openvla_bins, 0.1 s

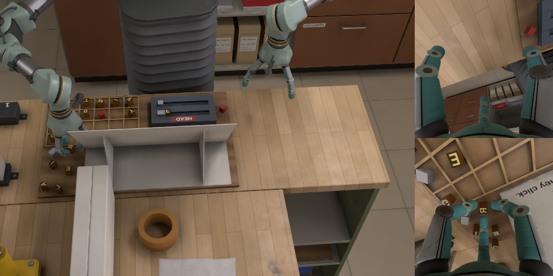R -400 20 1657, -2 62 79, 63 62 -47, 30, tips 0 -23 147, 20 12 147, -20 12 147. L 194 -177 1705, -2 62 79, -98 14 -14, 142, tips 0 82 147, 71 -41 147, -71 -41 147. Base. Camera 2214, 2 -62 -78

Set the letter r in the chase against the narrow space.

128 128 128 128 128 128 54 128 128 128 128 128 128 128 128 128 128 128 128 128 128 128 255 128 128 128 128 128 128 128 128 128 128 128 128
